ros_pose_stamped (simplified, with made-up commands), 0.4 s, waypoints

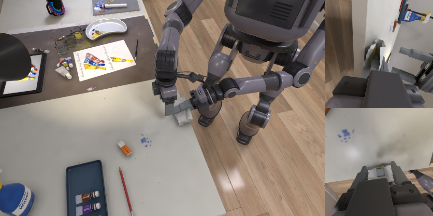R 610 -170 823, 0 1 -100, -71 -70 -1, 68. L 582 -138 770, 65 -66 -37, 26 -26 93, 6. Camera 1078 93 1522, -51 -31 -80, -51 86 -1
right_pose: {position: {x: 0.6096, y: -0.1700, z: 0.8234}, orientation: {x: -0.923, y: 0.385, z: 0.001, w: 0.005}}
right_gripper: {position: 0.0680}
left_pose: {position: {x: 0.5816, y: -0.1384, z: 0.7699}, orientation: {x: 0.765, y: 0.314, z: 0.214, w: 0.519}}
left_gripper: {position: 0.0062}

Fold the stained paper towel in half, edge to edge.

right_pose: {position: {x: 0.6097, y: -0.1699, z: 0.8235}, orientation: {x: -0.923, y: 0.385, z: 0.001, w: 0.005}}
left_pose: {position: {x: 0.6030, y: -0.1605, z: 0.7687}, orientation: {x: 0.749, y: 0.306, z: 0.224, w: 0.544}}
left_gripper: {position: 0.0000}
